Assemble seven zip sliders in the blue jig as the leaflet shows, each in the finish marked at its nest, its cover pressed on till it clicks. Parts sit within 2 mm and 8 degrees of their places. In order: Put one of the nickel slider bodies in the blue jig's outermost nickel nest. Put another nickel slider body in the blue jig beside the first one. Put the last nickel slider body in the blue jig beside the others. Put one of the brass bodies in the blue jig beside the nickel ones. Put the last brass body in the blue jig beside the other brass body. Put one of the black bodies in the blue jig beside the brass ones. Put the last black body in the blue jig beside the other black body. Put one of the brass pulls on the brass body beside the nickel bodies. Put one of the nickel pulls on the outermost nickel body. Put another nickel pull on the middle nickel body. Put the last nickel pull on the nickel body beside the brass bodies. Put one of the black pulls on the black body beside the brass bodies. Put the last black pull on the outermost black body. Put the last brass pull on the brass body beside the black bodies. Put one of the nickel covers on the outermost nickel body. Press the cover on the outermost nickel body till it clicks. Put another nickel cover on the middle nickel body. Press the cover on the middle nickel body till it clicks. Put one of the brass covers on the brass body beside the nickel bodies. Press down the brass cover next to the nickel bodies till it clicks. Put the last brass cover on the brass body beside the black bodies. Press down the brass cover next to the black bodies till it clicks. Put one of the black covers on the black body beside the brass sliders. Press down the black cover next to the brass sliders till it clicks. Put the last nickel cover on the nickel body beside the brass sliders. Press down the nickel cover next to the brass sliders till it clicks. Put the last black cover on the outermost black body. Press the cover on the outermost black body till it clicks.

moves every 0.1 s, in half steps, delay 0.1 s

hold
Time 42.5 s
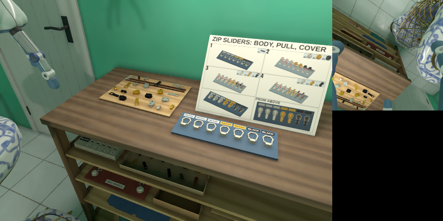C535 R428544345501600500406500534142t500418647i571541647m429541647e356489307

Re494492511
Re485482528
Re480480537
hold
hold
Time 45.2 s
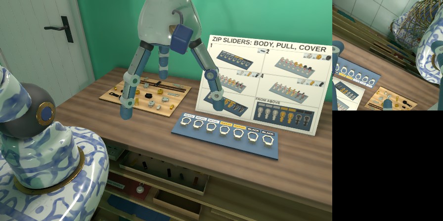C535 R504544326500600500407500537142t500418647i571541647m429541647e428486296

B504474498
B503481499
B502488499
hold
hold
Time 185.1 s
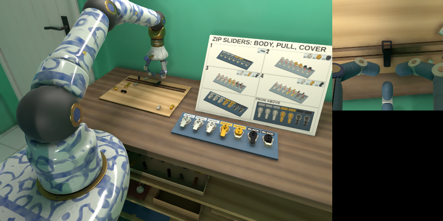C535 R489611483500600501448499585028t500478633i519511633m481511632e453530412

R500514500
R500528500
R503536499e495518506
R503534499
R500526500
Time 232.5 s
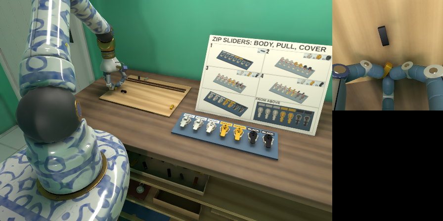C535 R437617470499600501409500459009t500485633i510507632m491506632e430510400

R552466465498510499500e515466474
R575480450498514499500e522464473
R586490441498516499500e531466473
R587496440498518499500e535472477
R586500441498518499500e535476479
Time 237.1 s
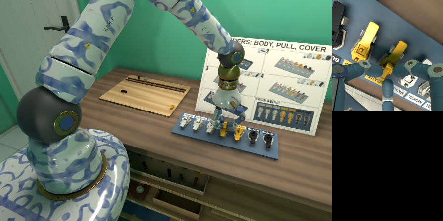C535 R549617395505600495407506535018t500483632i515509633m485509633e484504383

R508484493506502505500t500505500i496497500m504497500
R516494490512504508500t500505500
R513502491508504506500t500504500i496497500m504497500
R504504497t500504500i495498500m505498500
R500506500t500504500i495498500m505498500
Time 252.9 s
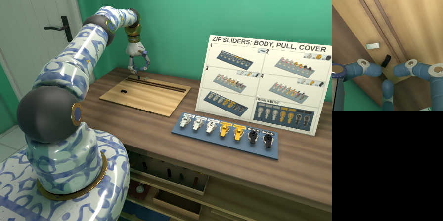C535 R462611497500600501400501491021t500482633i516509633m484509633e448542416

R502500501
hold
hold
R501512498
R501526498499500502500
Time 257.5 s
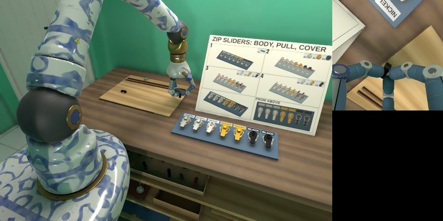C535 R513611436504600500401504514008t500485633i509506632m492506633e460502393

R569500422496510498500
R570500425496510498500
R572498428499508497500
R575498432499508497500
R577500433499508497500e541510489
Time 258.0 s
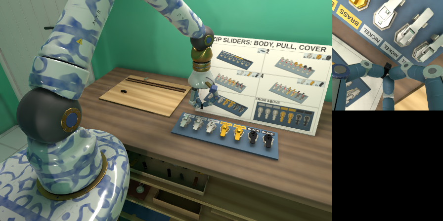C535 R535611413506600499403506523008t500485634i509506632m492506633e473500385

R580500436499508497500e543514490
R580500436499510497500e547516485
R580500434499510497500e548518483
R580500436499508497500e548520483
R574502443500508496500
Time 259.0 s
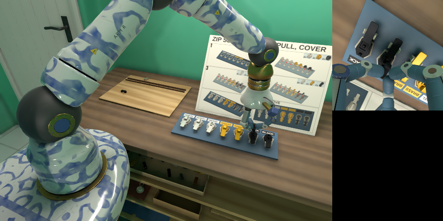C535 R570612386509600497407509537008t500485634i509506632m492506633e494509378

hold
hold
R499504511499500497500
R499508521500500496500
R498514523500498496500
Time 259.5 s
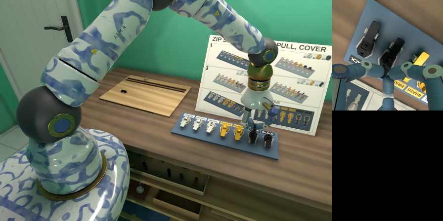C535 R571613388511599496408511537008t500485634i509506632m492506633e494510379

R499520521498498495500
R500516513
R498510504497500496500
R497504496
R497502496501500498500
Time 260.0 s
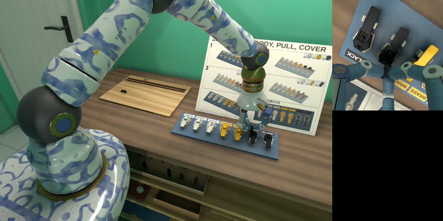C535 R570617391514599495408515536008t500485634i509506632m492506633e493512381

R498500495
R498500495
hold
R500498500
R499492502
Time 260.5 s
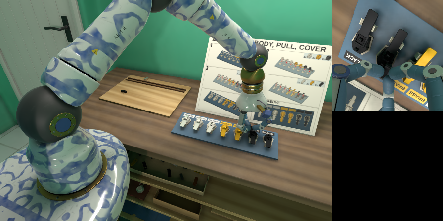C535 R570617390514599495408515536008t500485634i509506632m492506633e493511381

R500484500
R501480485e495492497
R503480470
R504488478
R503496490
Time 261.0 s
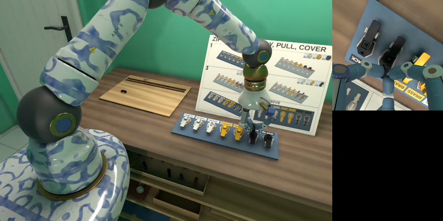C535 R571612386515599495408515536008t500485634i509506632m492506633e492508379

hold
hold
R499506502498500499500
R498514504
R499516502499500497500
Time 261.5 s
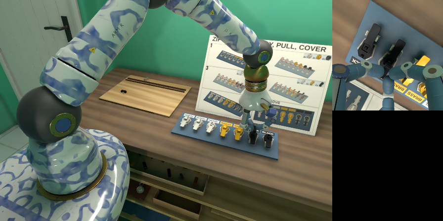C535 R570614386515599494408516536008t500485634i509506632m492506633e492509380

R500514500
R500512500
R498508499
hold
Ri499498499
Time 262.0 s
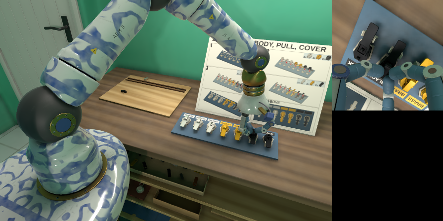C535 R570617386516599494408517536008t500485633i509506632m492506633e493510380

R500500500t500502498i501499500m500499499
Rt500500499i504501501m496501500
Rt500498499i506502501m493502500
Ri506502501
Ri503502500m496502500
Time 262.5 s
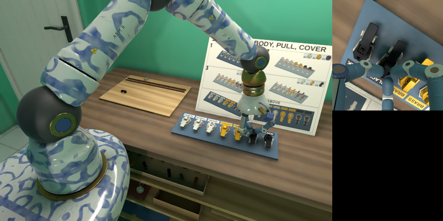C535 R570617386516599494408517536014t500484633i513507632m488507632e493510380

hold
hold
hold
R500490500
R500482500501500503500t500503500i498499500m502499500
R505486498505500509500t500505500i496498500m504498500
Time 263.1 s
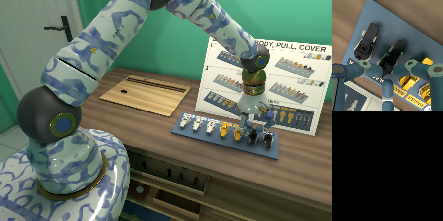C535 R570615386516599494408517536018t500483632i515509632m485508632e493510380

R512494494507502517500t500505500
R515500492508502520500t500504500i496497500m504498500
R514500494508502520500t500504500i496497500m504497500
R509502495t500504500i496497500m504497500
R503504499503500504500t500504500i496498500m504497500
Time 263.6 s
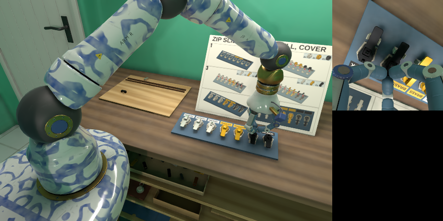C535 R573614385501600500407501538004t500491632i509505633m491505633e500513375

R500506500t500505500i495498500m504498500
R500510500t500501499i498499499m502499499
R500516500t500503498i496498497m504498497
R500518500i496497497
R500518500m504498498
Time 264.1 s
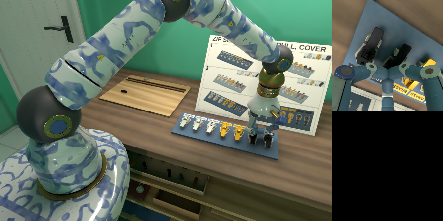C535 R573616385500600501407500537000t500493633i507504632m493504632e502515374

R500518500
R500518500
R500516500
R500502500
R500488500
R500482500t500499499i499500499m501500499
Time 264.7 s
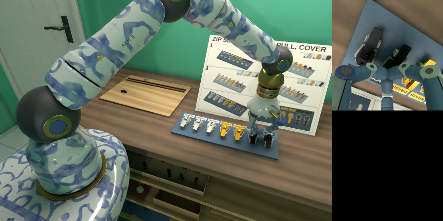C535 R573616385500600501407500537000t500493633i507504632m493504632e502515374

R500480500t500492500i506503500m495504500
R500486500t500488501i510506500m490506500
R500490500t500490500
hold
hold
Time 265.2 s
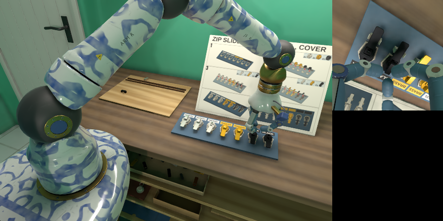C535 R573612385500600501407500537018t500482633i514508633m485508633e501513374

R500498500
hold
R496500503
R481500511500502500500e485494513
R463498522500504500500
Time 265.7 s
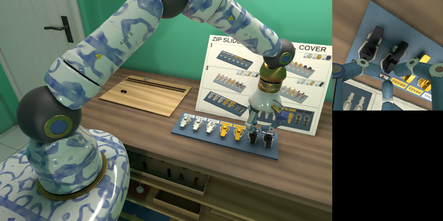C535 R572612385500600501407500538023t500480633i517510633m483510633e499512375

R443496535500506500500
R427498545499508502500
R415498552499508502500
R409496556500508500500e436468527
R408496558500508500500
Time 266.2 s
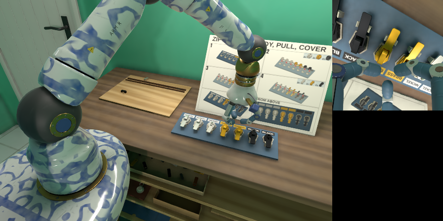C535 R556612395500600501410500543023t500480633i517510633m483510633e489505379

R410496559499508502500
R412496562499508502500
R415498566499508502500
R419498572499508502500e446498525
R425498577499508502500e449504528
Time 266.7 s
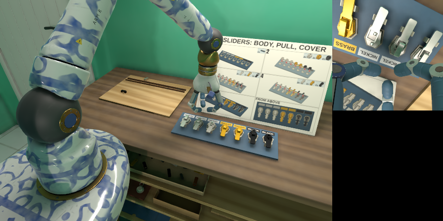C535 R531611412501600501413500550023t500480633i517510633m483510633e471499385

R433500583501508503500e457510530
R438500588502508501500
R439500590500508500500
R441500591500508500500
R442500592502506501500
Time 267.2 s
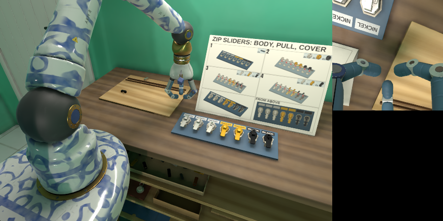C535 R510610438500600500418500558023t500480633i517510633m483510633e457504395

R441500589502506501500
R441500589502508501500e468538534
R441500591502508501500
R441500591502508501500
R443500590502508501500
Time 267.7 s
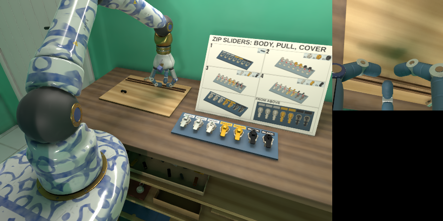C535 R493610464499600500423499563023t500480633i517510633m483510633e449515405

R441500591502508501500
R443502590502508501500
R448502586503508499500
R452502577503508499500
R462504560502506501500
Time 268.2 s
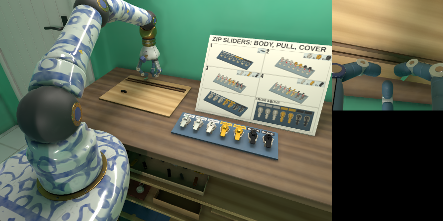C535 R478611486500600500427500569023t500480633i517510633m483510633e448529412

R476506542504506502500
R490504522
R497500505502500501500
hold
hold
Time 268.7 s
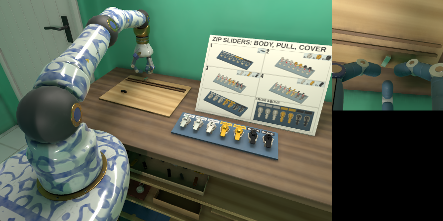C535 R471611495499600501430499572023t500480633i517510633m483510633e451542416

R502512501
R500526500501502498500
R500532500
R500530500501502498500
R500524500
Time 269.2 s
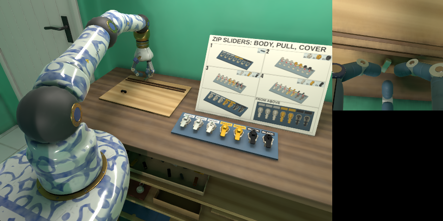C535 R472618495500600502431499572023t500480633i517510633m483510633e450544416

R500514500
R500506500
hold
hold
Rt500504500i497498500m503499500
Rt500506500i495497500m505497500
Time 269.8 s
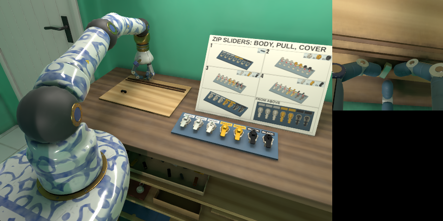C535 R472620495500600502431499573022t500481633i516509633m484510633e450545417

hold
Rt500504500i495497500m505497500
Rt500504500i495497500m505497500
Rt500499500i500500499m505497500
Rm505496499
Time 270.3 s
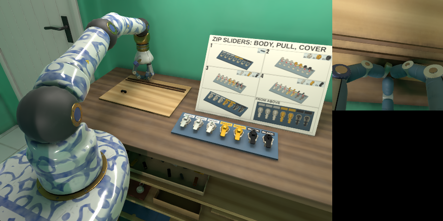C535 R472620495500600502431499573010t500486633i511507634m490507634e450545417

Rm503497498
Rt500504498i496497498m502498497
Rt500505498
Rm501498498
Rm502497498
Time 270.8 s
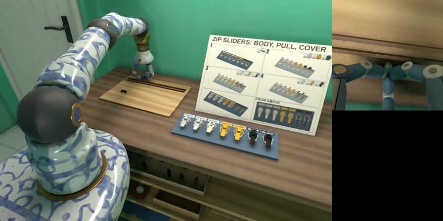C535 R472620495500600502431499573008t500486633i509506632m492506633e450545417

hold
hold
R500490500
R502480496
R510466485
R521458470500498500500e482440487
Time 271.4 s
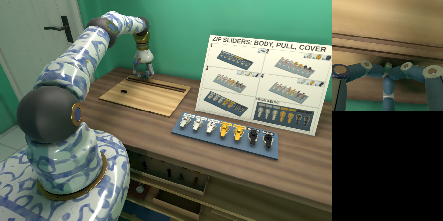C535 R472617495500600502431499573008t500486633i509506632m492506633e449540416

R539468443498492499500
R554482420498490499500
R560490407498488499500
R561496405498488499500
R562500408496488498500
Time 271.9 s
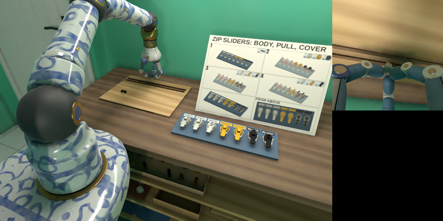C535 R483611478501600502426499568007t500485633i508506632m492506633e447522409

R564500409496488498500e517456470
R562498408496488498500
R561498410498488499500
R561500410498488499500
R561500410496490498500
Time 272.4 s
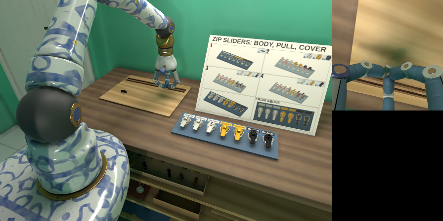C535 R501611453501600502419500559007t500485633i508506632m492506633e453508399

R561498410496490498500e529476472
R561498410498488499500e532478471
R561500410498488499500e537480469
R561500410498488499500e539484470
R561500410498488499500
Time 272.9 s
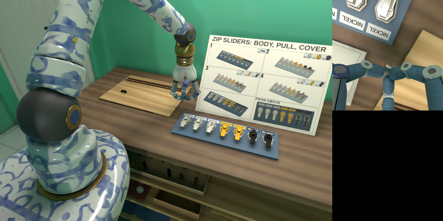C535 R520611425502600501412502548007t500485633i508506632m492506633e465499388

R560500411498490499500
R555500418498490499500
R549502426498488499500
R539504443498490499500
R528504460498494499500
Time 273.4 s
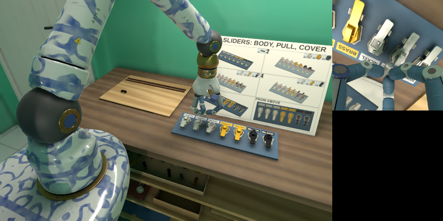C535 R536611403503600501408502538007t500485634i508506632m493506633e475497380

R514502480498496499500
R505500494
hold
hold
R506502510500500496500
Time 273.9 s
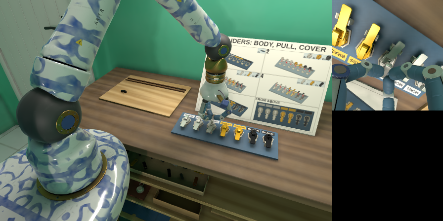C535 R539612399503600500407503536007t500485634i508506632m493506633e477497379

R514506518499502493500
R515514520499502493500
R514520518499500493500
R508518511499500493500e495514520
R503510504499500493500
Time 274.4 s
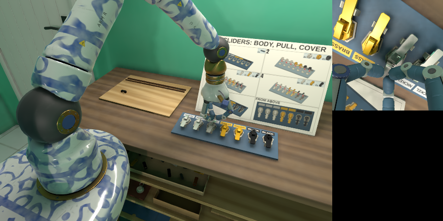C535 R542616403509600499407509536007t500485634i508506632m493506633e477500383

R497504496
R497502492499500497500
R497500492
hold
R499500497
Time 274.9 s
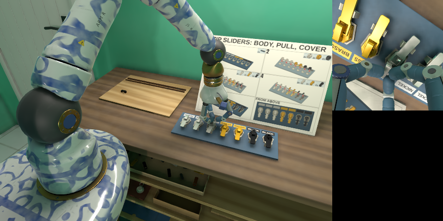C535 R542617402512599498408512536007t500485634i508506632m493506633e476501384

R498498499
R500492500
R503486499
R507490486
R509498473
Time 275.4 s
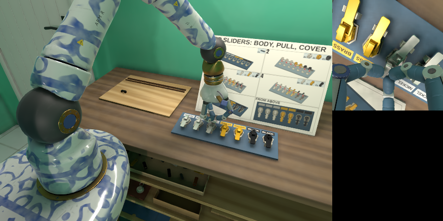C535 R542615402512599498408512536007t500485634i508506632m493506633e475500384

R504506478
R499512488
R496510498
R495504502
R492500503
